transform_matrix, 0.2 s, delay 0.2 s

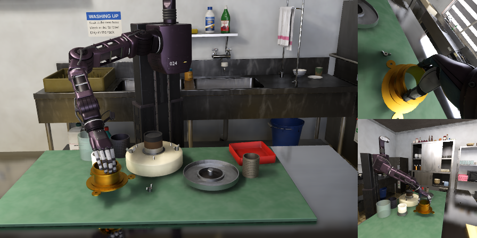R 479 -495 120, 0 0 -100, 100 3 0, 77, tips 13 -4 105, 18 85 106, 3 86 105, -11 83 102, -24 82 89. Base. Camera 1441 -785 601, -82 48 -32, 51 86 -2
matrix: -0.033 0.999 0.002 0.479 0.999 0.033 0.004 -0.495 0.004 0.002 -1.000 0.120; gripper: 0.077; thumb: 0.013 -0.004 0.105; index: 0.018 0.085 0.106; middle: 0.003 0.086 0.105; ring: -0.011 0.083 0.102; little: -0.024 0.082 0.089
base: 0.000 0.000 0.000

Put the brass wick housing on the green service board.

matrix: -0.031 1.000 0.002 0.479 1.000 0.031 -0.001 -0.496 -0.001 0.002 -1.000 0.097; gripper: 0.062; thumb: 0.013 0.042 0.101; index: 0.017 0.062 0.109; middle: 0.004 0.069 0.105; ring: -0.011 0.077 0.103
